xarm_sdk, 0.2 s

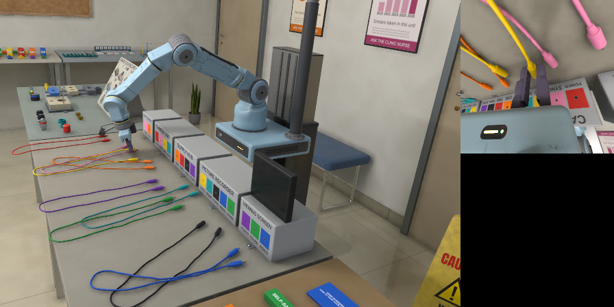R 606 -34 32, -24 8 -97, -28 -96 0, 11. Base. Camera 1022 1463 630, -48 -80 -37, -87 49 7
arm.set_servo_cartesian([606.1, -34.0, 32.0, -179.8, 14.8, -16.1])
arm.set_gripper_position(134)
base.move(0.0, 0.0, 0.0)

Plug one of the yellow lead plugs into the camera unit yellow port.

arm.set_servo_cartesian([587.7, -25.1, 54.9, -179.8, 14.8, -11.6])
arm.set_gripper_position(0)
base.move(0.0, -0.3, 0.0)
